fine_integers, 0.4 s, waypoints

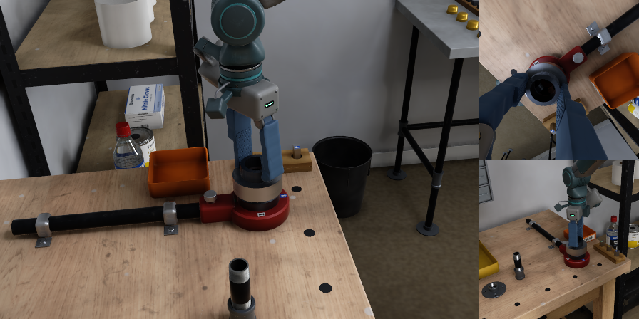R 629 -193 97, -1 0 -100, 38 -93 0, 53. Camera 862 514 594, -25 -79 -55, -94 33 -5
62904,-19307,9727,30826,6051,-83,5294

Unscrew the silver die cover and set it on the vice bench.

63782,-18787,9980,29179,11639,-107,4310
